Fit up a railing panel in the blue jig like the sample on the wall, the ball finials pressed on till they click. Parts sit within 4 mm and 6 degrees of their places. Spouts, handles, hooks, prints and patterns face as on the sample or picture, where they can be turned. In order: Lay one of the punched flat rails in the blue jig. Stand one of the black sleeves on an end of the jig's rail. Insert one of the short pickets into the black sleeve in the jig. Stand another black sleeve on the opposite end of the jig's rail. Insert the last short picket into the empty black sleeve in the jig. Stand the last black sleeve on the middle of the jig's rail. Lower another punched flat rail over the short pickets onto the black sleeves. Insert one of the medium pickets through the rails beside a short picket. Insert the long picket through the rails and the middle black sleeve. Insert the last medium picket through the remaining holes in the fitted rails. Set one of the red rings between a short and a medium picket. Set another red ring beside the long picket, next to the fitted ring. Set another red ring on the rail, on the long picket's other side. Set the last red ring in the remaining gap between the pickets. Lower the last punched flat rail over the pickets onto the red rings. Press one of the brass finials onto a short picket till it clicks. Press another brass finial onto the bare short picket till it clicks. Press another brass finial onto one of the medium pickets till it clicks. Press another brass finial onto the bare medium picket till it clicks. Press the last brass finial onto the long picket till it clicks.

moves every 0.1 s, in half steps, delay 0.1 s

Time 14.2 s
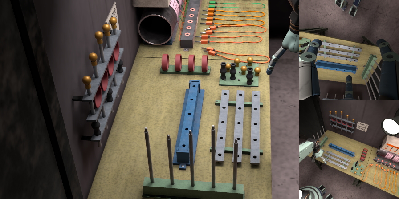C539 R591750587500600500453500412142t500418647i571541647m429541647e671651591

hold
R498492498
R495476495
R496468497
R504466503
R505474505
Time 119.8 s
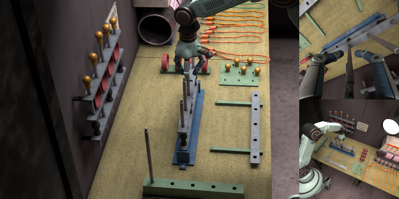C539 R506769619498600500406498466035t500474646i522513647m478513647e578671582

R500442500
R500422500
R500410498
R497404491
R483434463500500498500
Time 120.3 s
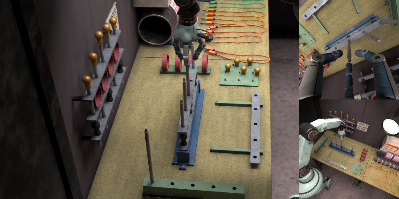C539 R506749618498600500406498466037t500473646i523513647m477513647e583666580

R466474428
R455496408
R456502406
R458504405
R458504407
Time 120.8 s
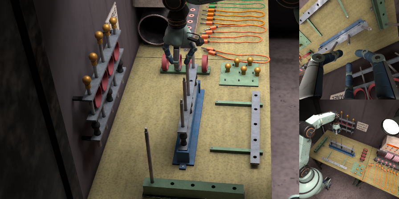C539 R495746596499600501406499466037t500473646i523513647m477513647e579667572

R456502406
R456504404498500498500
R458504405
R458504405
R458502407
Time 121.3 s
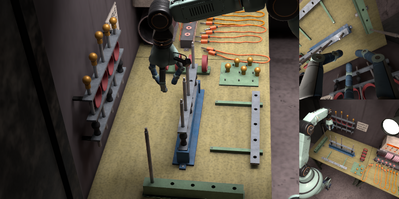C539 R483747570500600501406500466037t500473646i523513647m477513647e570673563

R458502407
R457504409500498500500
R459504411
R464504420
R470504433
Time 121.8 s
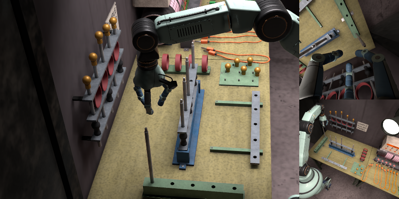C539 R471748543500600501406501465037t500473646i523513647m477513647e559684553

R477512452
R484522469
R492522485
R499518494
R500512500
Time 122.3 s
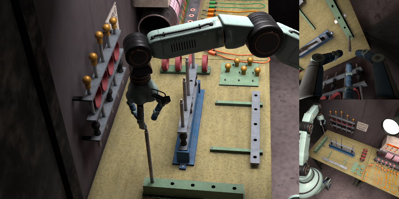C539 R469753537500600501406500465037t500473646i523513647m477513647e555690549

R500508502
hold
hold
R500500500
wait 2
R500528498t500504500i496497500m504498500
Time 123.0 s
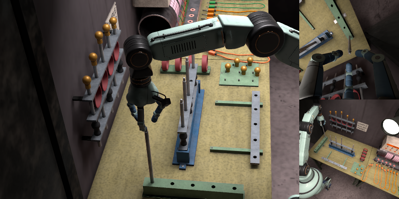C539 R469753537500600501406500465037t500473646i523513647m477513647e555690549

R500558498
R500576500t500504500i495498500m504498500
R500580500t500504500i495498500m504497500
R500572500t500504500i495498500m504497500
R500556500t500504500i495497500m504497500
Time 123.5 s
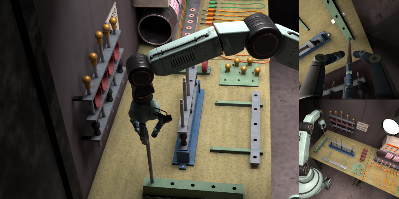C539 R469772537500600501406500465023t500480646i516510647m483510647e553693549

R500536500t500504500i495497500m505498500
R500520500t500504501i495497500m505498500
Rt500504501i495497500m505498500
Rt500505500i495497500m505497500
Rt500506500i499499500m503498500
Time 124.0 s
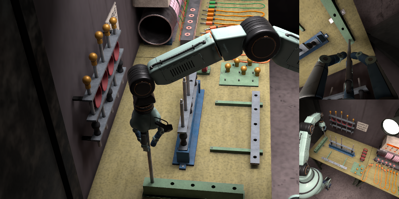C539 R469777537500600501406500465010t500486647i510506648m489507647e553694549

Rt500506499i500500499m500500499
Rt500509495i487493492m513493492
Rt500516489i475486482m524486483
R500498500t500522485i468481474m531481475
R500482500i469483475m530483476
